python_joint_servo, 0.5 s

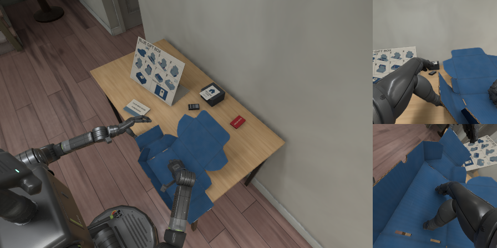R joints 50 20 -48 83 69 -72 -43, 500 -26 16, 5 2 -100, 13 99 2, 96, tips 15 -9 123, 21 106 124, 4 103 126, -13 107 122, -28 104 102. L joints -1 40 -5 123 17 -27 56, 495 237 134, 62 -49 -61, -77 -24 -59, 96, tips 14 11 123, 21 -106 124, 4 -106 126, -13 -107 122, -28 -104 102. Torso joints 264. Base. Camera 310 -396 1091, 33 45 -83, 79 -61 -1
right.servo_j([0.864, 0.357, -0.837, 1.454, 1.203, -1.257, -0.744])
right.gripper.move(0.096)
right.move_thumb(0.015, -0.009, 0.123)
right.move_index(0.021, 0.106, 0.124)
right.move_middle(0.004, 0.103, 0.126)
right.move_ring(-0.013, 0.107, 0.122)
right.move_little(-0.028, 0.104, 0.102)
left.servo_j([-0.025, 0.703, -0.091, 2.145, 0.294, -0.465, 0.977])
left.gripper.move(0.096)
left.move_thumb(0.014, 0.011, 0.123)
left.move_index(0.021, -0.106, 0.124)
left.move_middle(0.004, -0.106, 0.126)
left.move_ring(-0.013, -0.107, 0.122)
left.move_little(-0.028, -0.104, 0.102)
torso.move(0.264)
base.move(0.000, 0.000, 0.000)

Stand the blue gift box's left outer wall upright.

right.servo_j([0.860, 0.351, -0.850, 1.436, 1.197, -1.260, -0.754])
right.move_thumb(0.014, -0.008, 0.123)
right.move_index(0.021, 0.107, 0.124)
right.move_middle(0.006, 0.111, 0.126)
left.servo_j([0.165, 0.756, -0.229, 1.940, 0.639, -0.484, 1.065])
left.move_thumb(0.016, 0.008, 0.123)
left.move_middle(0.004, -0.106, 0.125)
